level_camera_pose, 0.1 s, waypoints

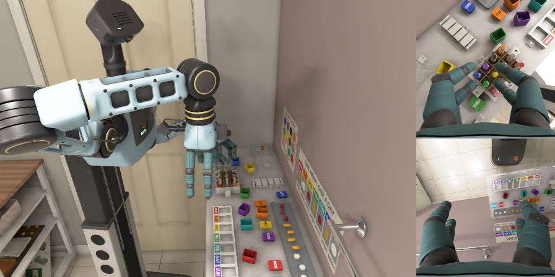R -29 375 545, 0 100 0, 15 0 99, 112, tips 19 -66 131, 19 66 131, -19 66 131, -19 -66 131. L 56 716 1150, 38 83 -40, -73 1 -68, 32, tips 18 24 131, 19 -24 131, -19 -25 131, -19 25 131. Base. Camera 831, -2 46 89, 100 5 0
R493594386500600500515500599112t500500500i500500500m500500500r500500500 L514679537538583460427501432032t500500500i500500500m500500500r500500500 B500500500

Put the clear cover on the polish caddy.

R493594387500600500515500599112 L535680555527590466420501440032 B500499500
